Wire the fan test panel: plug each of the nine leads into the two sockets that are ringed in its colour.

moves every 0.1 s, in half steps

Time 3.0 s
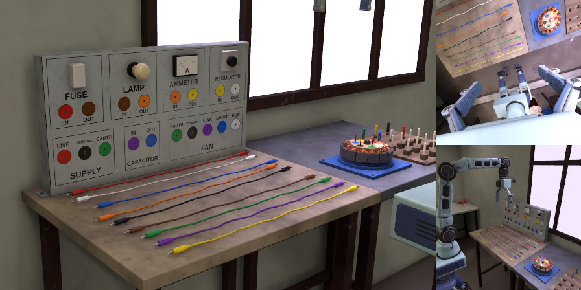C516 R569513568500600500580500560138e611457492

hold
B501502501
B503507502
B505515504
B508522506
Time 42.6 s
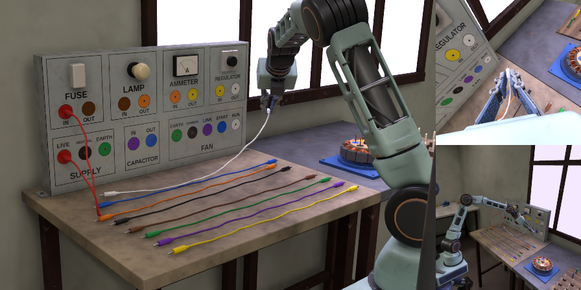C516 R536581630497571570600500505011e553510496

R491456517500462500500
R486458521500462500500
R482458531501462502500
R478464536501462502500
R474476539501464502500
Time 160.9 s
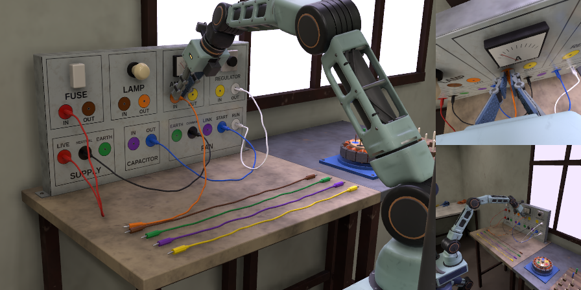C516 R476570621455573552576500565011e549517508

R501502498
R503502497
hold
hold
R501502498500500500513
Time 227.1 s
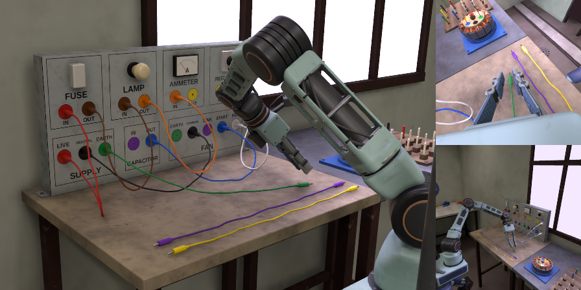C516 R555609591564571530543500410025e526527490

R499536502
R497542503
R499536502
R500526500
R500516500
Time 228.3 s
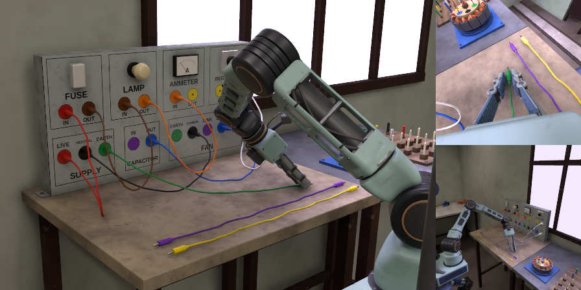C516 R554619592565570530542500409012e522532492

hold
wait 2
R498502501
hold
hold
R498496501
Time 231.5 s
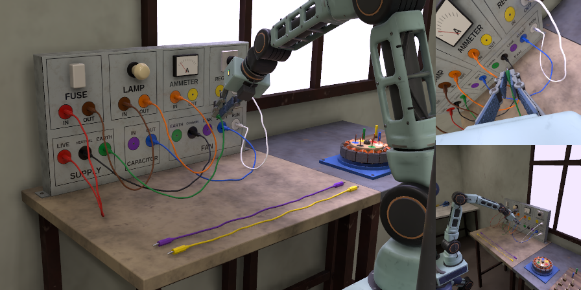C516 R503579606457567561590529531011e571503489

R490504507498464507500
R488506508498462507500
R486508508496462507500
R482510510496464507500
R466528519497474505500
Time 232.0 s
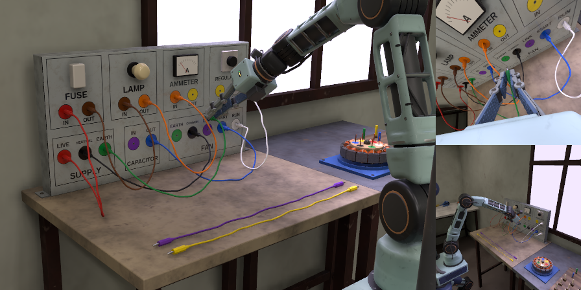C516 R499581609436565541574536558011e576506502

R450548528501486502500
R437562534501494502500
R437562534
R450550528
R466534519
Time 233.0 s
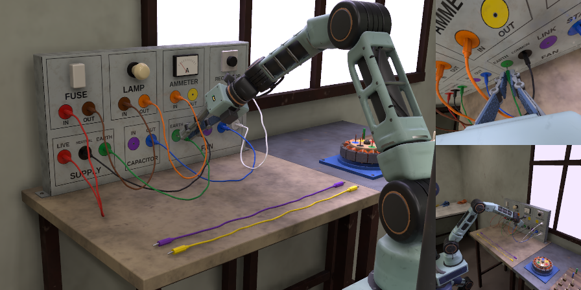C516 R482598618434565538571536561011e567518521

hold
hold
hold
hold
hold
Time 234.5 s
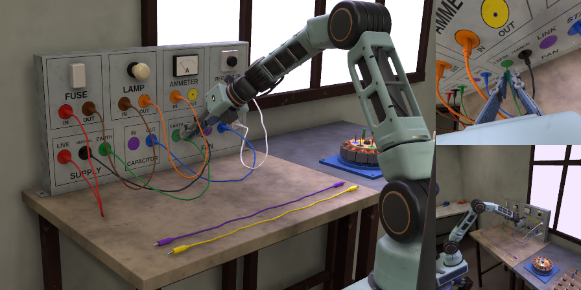C516 R482598618434565538571536561011e567518521

R498500507
R497500509
R494500508
R494500508
R494500506
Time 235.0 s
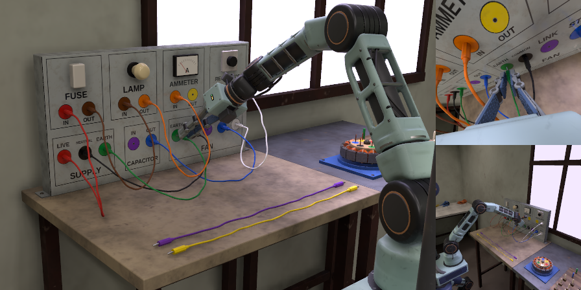C516 R480598621434565537570536561011e566519523

R492500507
R490498509
R490498509
R489498512
R489498512
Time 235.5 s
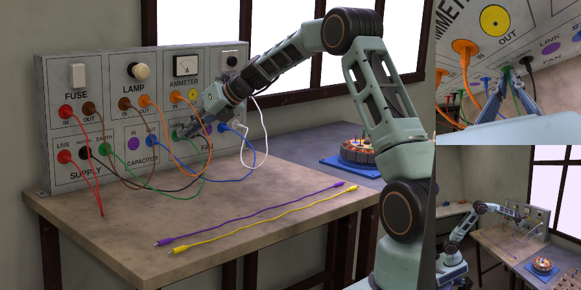C516 R479598622434566536570536561011e564521524

R487498512
R486500515
R484500517
R481500520
R482500518
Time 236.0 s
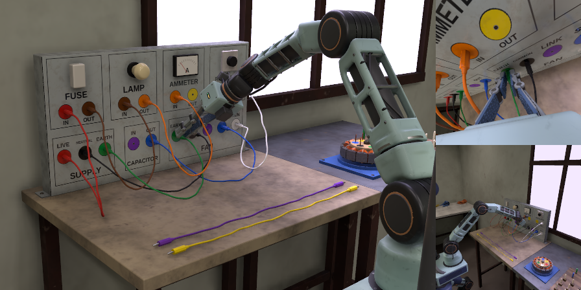C516 R478598623434566536570536561011e563522525

hold
R484500517
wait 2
R494500506
R501500498
R503500495
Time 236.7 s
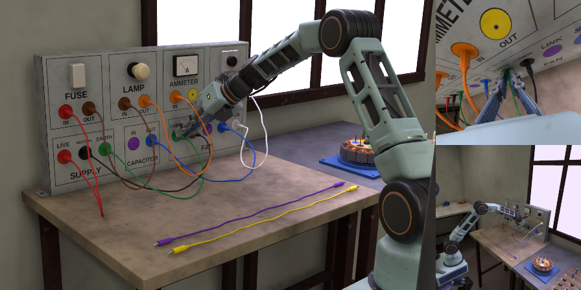C516 R478598623434565537570536561011e564521525

R501500496500500500500
hold
hold
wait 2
R500500500500500500500
hold
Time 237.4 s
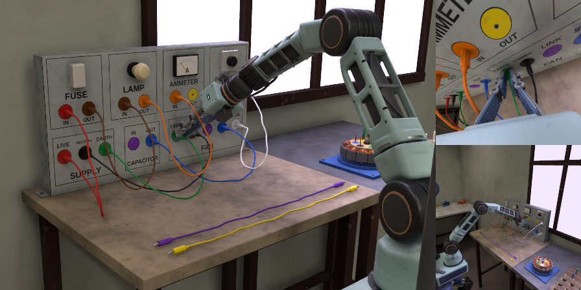C516 R478598623434565538570536561011e564521524

hold
hold
R500500500500500500513
hold
hold
hold
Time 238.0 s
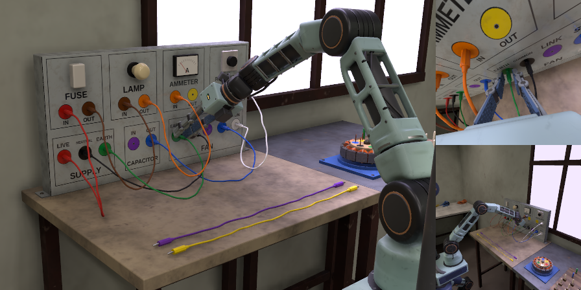C516 R478598623434565538570536561024e564521524

R502498499
R505496496
R510492493
R519484486
R530472482
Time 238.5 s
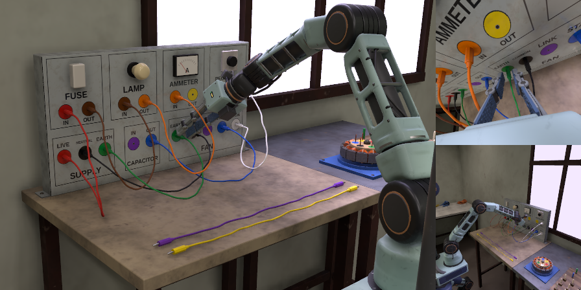C516 R481596621434565538570536561024e566519522

R546454473
R559440467
R568432463
R572432461
R568448471501512496500
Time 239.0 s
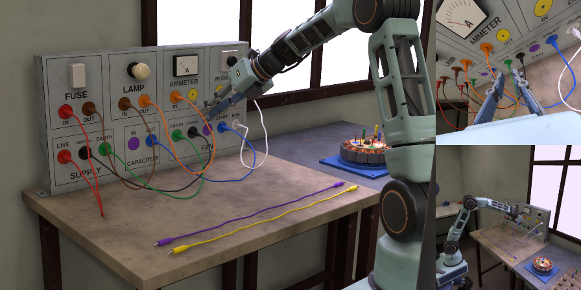C516 R496581613434565538570536561024e575509508

R562468483502526493500
R555490494502534493500
R556504504503536491500
R555512510503538491500
R554516513501538491500
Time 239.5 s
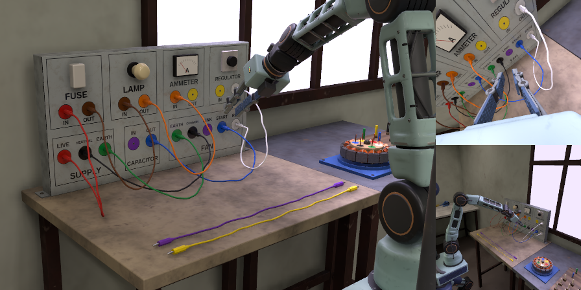C516 R514578611455567559589529535024e577503494

R552520513501536491500
R551520516501536491500
R552522513501538491500
R555524508501538491500
R557524501500538492500
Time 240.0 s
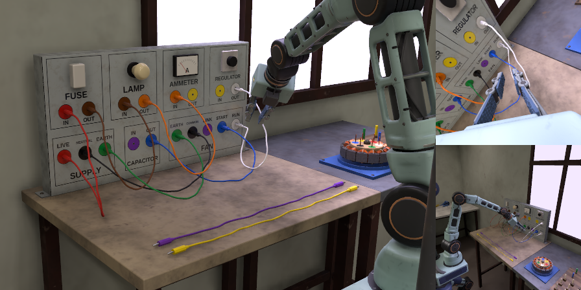C516 R527583614480569570597522507024e570503489

R561522496499538490500
R564522489499538490500e449510476
R566524482497538490500e447512476
R568522477497538490500
R571524472497538490500
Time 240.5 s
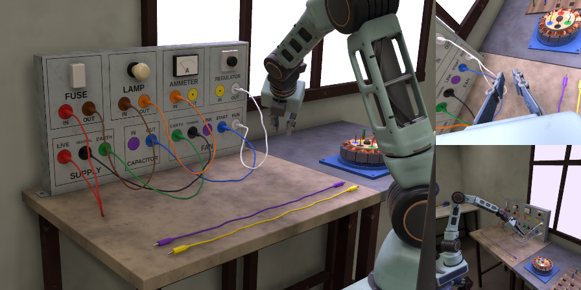C516 R546590610513570570594513469024e558505483

R571524466497536490500
R574524461495536491500
R573524459496538493500
R575524458496538493500
R573524457493536492500
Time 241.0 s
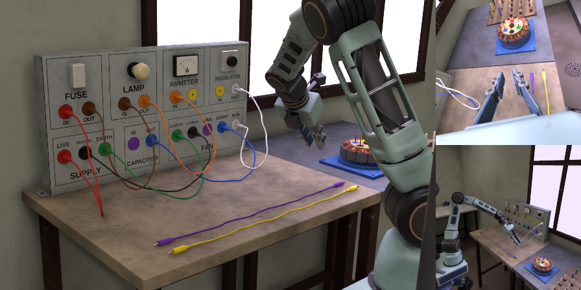C516 R566596599540570558579505439024e548509479

R573524457493536492500
R563524466494530494500
R547522477495522497500
R526518490498512499500
R510512499
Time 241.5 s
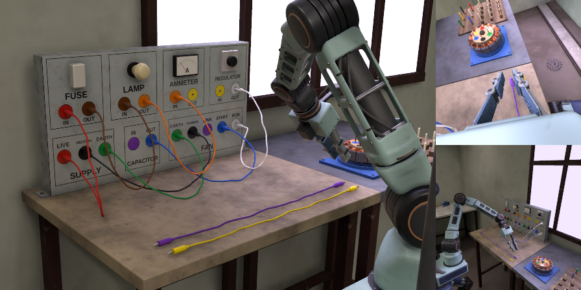C516 R578601592554571546565500424024e542512481

R502506501
hold
hold
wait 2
R498516501500502500500
R499536502
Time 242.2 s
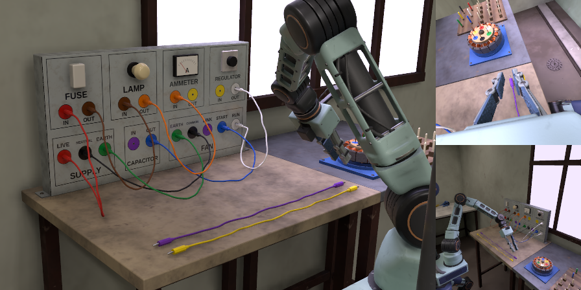C516 R579602592554571546565500424024e541513482

R499558502
R498568501
R498560501
R498542501
R499522498
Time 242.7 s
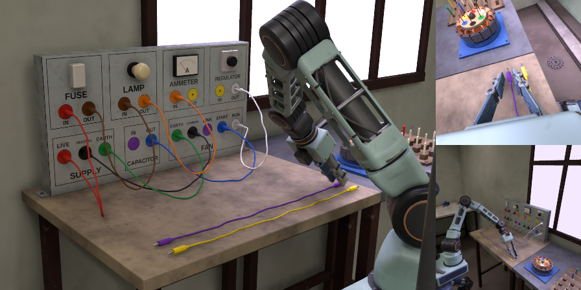C516 R578617593554570546565500424024e532520487

R499512498
hold
hold
R501502502500500500490
R501502502500500500490
R501502502500500500490
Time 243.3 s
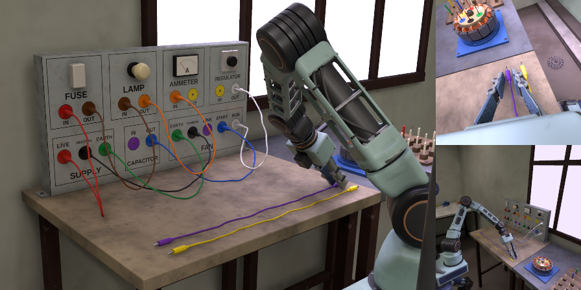C516 R578619592554570546564500424022e532521488

R498502501500500500482
hold
hold
hold
hold
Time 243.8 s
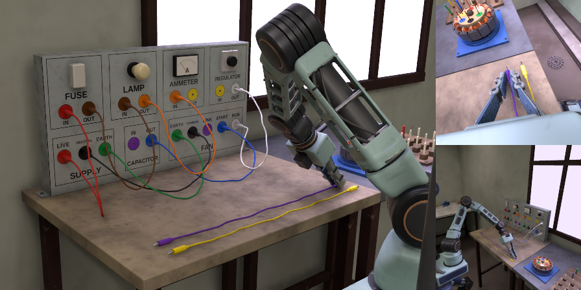C516 R578619593554570546564500424011e531521488

hold
hold
R500496500
R498488501
R491472505500494500500
R479462506500486500500
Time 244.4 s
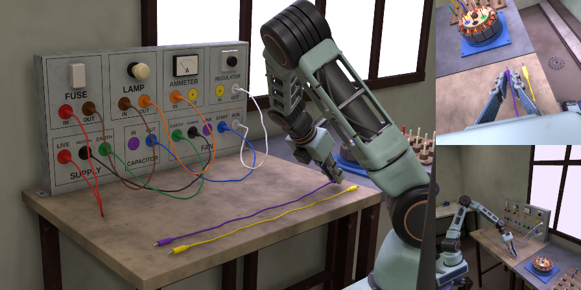C516 R577615593553571547567500426010e533520486

R457454511500478500500
R439448519500470500500
R429446522500464500500
R427446522500462500500
R425450523501462502500
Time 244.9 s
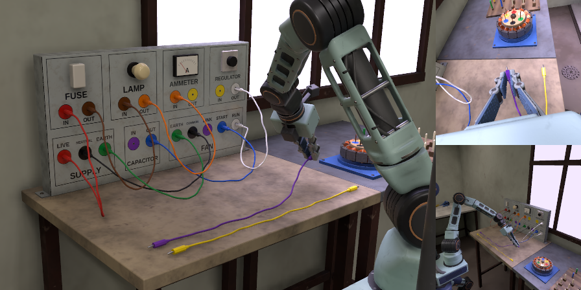C516 R559601598536571561586499449010e544511479

R423454523501462502500
R425460523502464499500
R423464521502464499500
R427470522501464502500
R430476523501462502500
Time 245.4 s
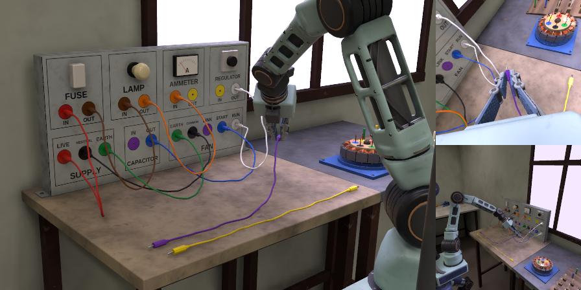C516 R539591604513571570598500481010e554506479

R432484525501462502500
R437490526501462502500
R444492530501462502500
R451494530501462502500
R453494531501462502500
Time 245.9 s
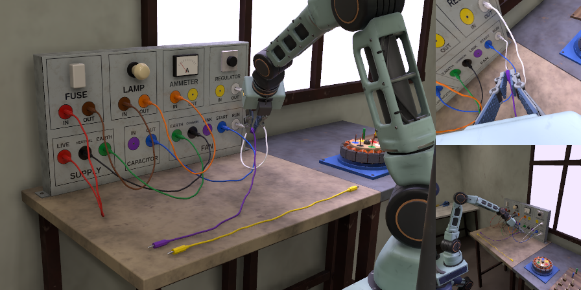C516 R523589612488571570599500517010e562505487

R458496534501462502500
R461500535500464500500
R462504539502462499500
R460508541502462501500
R459514544501462502500
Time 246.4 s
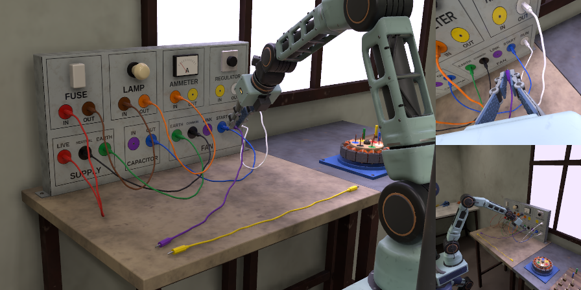C516 R513590623465570562587500549010e570507503

R456522547501464502500
R455530551501468502500
R462532545501480502500
R469528535
R479518521
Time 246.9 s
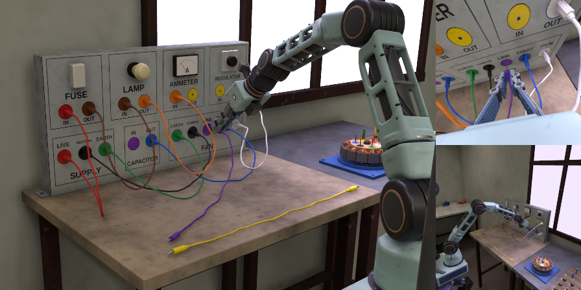C516 R502597635454570554576500565010e574517522

R491510511
R497504503
hold
hold
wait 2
R501502502
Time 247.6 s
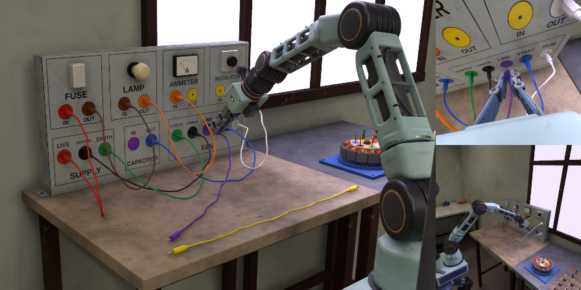C516 R502598635454570555576500564010e573518524

R499502504498500499500
R496502507
R494502506
R494500508
R494500508
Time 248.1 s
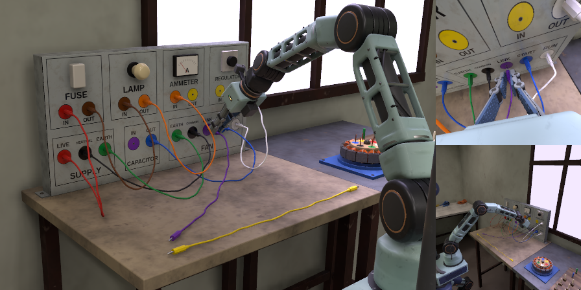C516 R501598637454571554576501564010e571520525

R494500508
R492500509
R492500509
R491500511
R490500514
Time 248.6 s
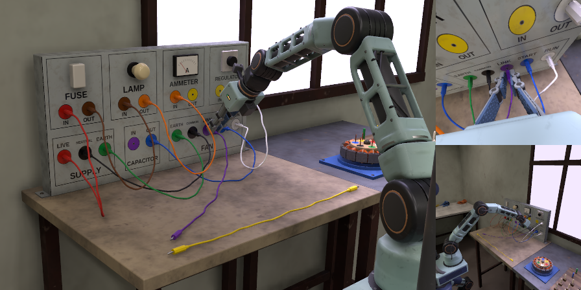C516 R499598639454571553576501565011e570521527

R489500512
R488498514502500501500
R484498517
R483498520
R481498520
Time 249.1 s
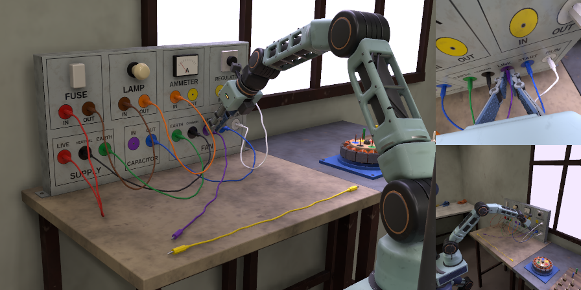C516 R499598639455573552576501565011e568523528

R482500522
hold
hold
R494500506
R499502498
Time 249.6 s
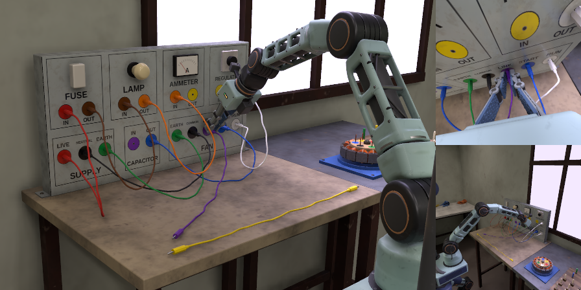C516 R498598640455572553576500565011e568523528

R501500498
R501500498
hold
hold
R501500498500500500515
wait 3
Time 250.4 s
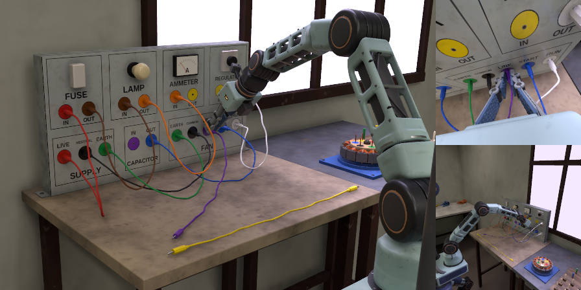C516 R498598640454570554576500565011e569522527

hold
hold
hold
hold
R502498499
R503494497
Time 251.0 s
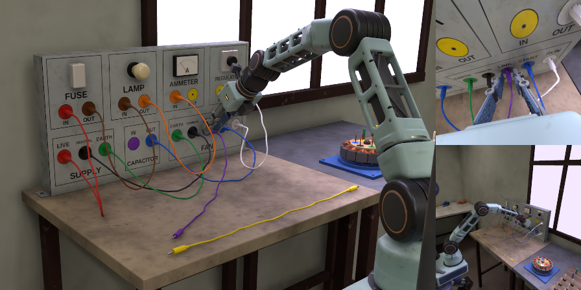C516 R498598640454571554576500565026e569522527

R511484488
R518472478
R521468460500492500500
R519472438500478500500
R514478423500466500500
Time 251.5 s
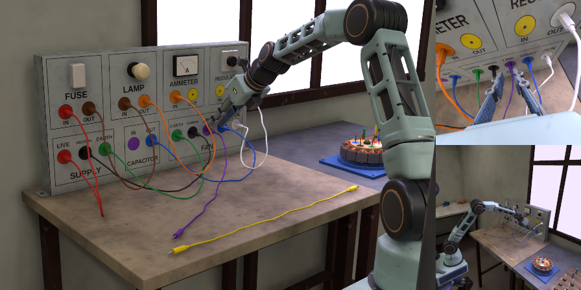C516 R503592631450570551571500570026e577515521

R508482416500462500500
R505484413498462501500
R505486413498462499500
R503488413498460499500
R501490414498460501500
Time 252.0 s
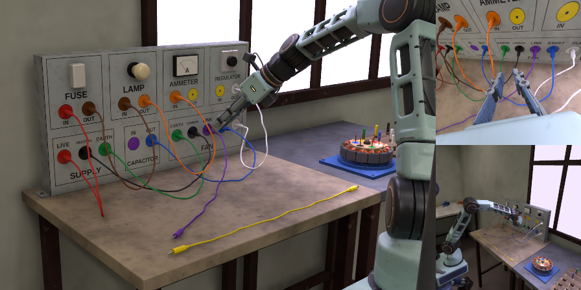C516 R504588610437571533547500588026e590510513

R500494416498460501500
R497494415500460500500
R493498416500462500500
R489504417498462501500
R486508419498460501500
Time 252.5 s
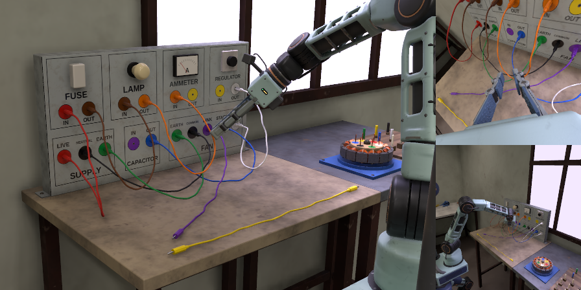C516 R503586585429570507509500600026e595508509

R482510420498462501500
R479512418500462500500
R481510418500462500500
R484510419498462499500
R482514420498462499500
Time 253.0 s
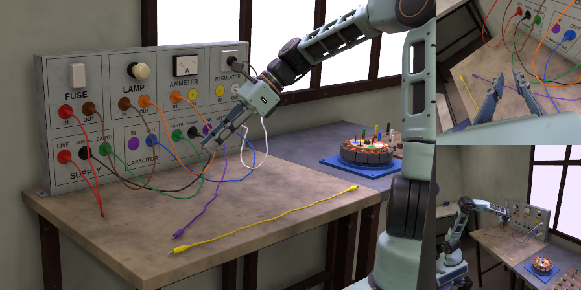C516 R498589562432571481474500597026e595508510

R480518420500462500500
R480518422500462500500
R480522422500462500500
R479526425500464500500
R479528425500464500500
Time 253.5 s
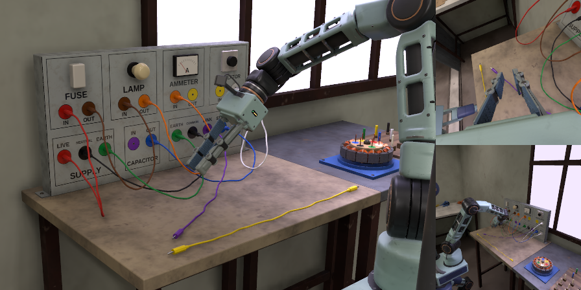C516 R492595541442571459442500581026e592511515

R477532425498462501500
R476534428498462501500
R477536430500464500500
R479536439502468499500
R484536455500474500500
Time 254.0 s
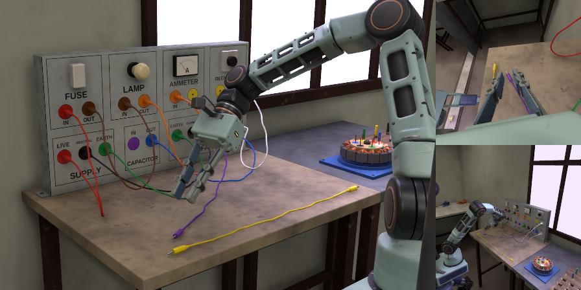C516 R485604522459571442418500557026e584518525

R487528472500484500500
R494518487500494500500
R498508494
hold
hold
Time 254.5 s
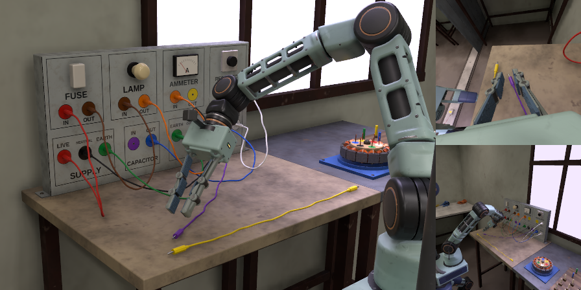C516 R483609518464570439414500551026e581521528

hold
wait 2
R501512502
R501526502
R501538504
R501542504
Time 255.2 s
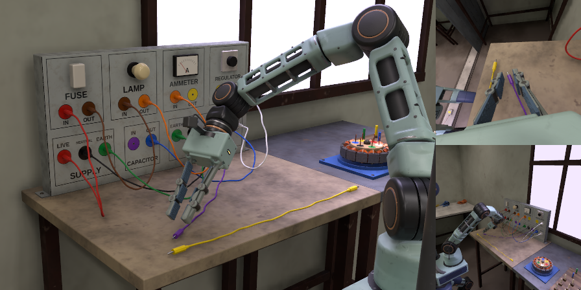C516 R484614518464570439414500551026e580523531

R499536502
R500526500
R500516500502502499500
R501508502
hold
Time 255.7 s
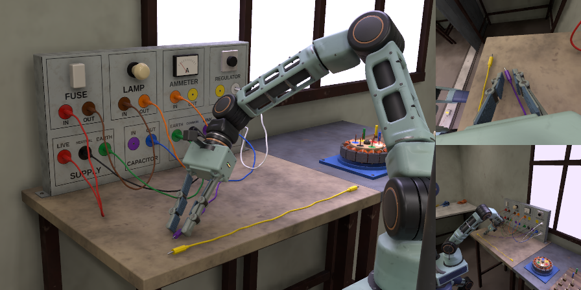C516 R483620519464571439414500551026e579525533

R500504500500500500500
hold
hold
R500504500500500500490
R500504500500500500490
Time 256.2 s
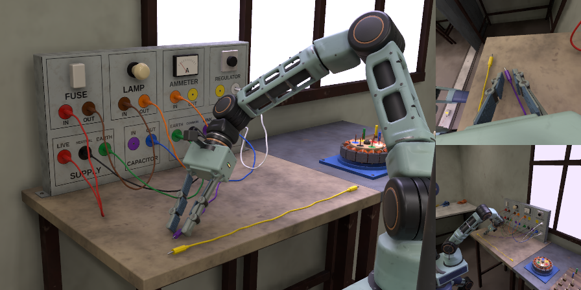C516 R484620519463570439414500551024e579525533

R501504502502500499476
hold
R498502501500500500500
hold
hold
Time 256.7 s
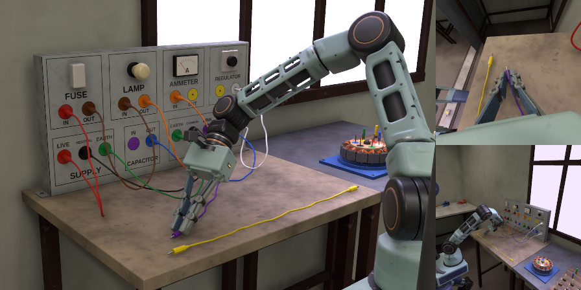C516 R484620519464571439414500551011e579526533

hold
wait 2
R500496500
R500488500500502500500
R501470502500508500500
R500456506500516500500
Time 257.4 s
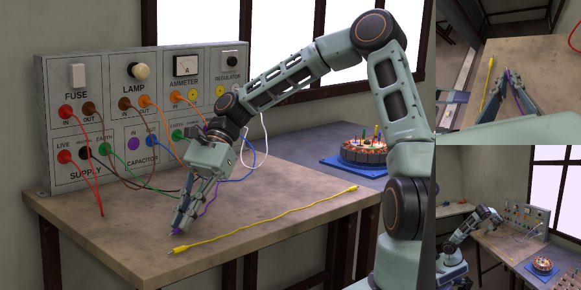C516 R484617519462571440416500554011e581523531

R499446517499524498500
R498442528499532498500
R497442537498536501500
R496442543498536501500
R496444549498536501500
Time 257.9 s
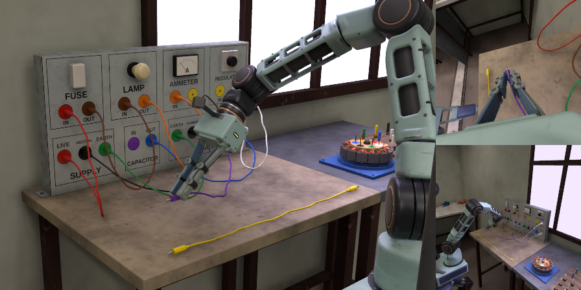C516 R483602527447571454435501576011e588513518

R493444552498536501500
R494446554500536500500
R493444559499538498500
R491444559498538501500
R488446564498536501500
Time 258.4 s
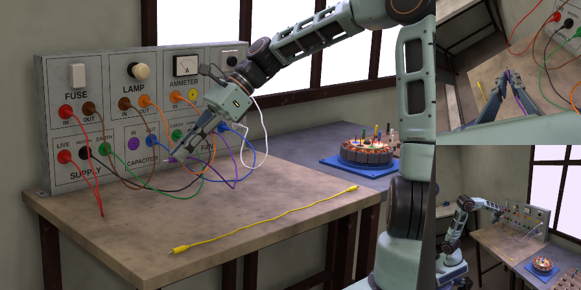C516 R482587541435571472462502592011e589506505

R488450571500536500500
R485452574500536500500
R483464574500536500500
R482474577500538500500
R481486567501538502500
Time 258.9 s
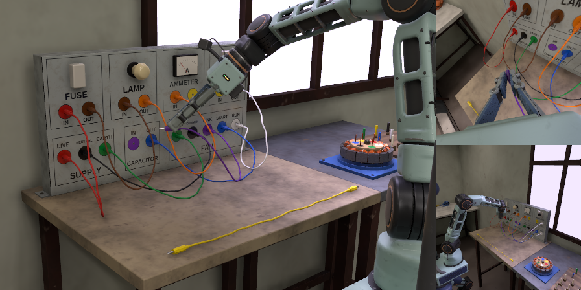C516 R478575562430571497499503600011e586505502

R483492553501538502500
R485498540501538502500
R488500531500538500500
R491502524500536500500
R489502520500536500500
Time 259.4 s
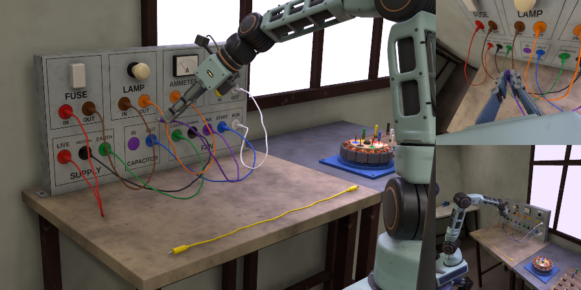C516 R474574573432570521533504594011e582504498

R489504518500538500500
R488504516500538500500
R488506514500538500500
R488510514498538501500
R484514515499536502500
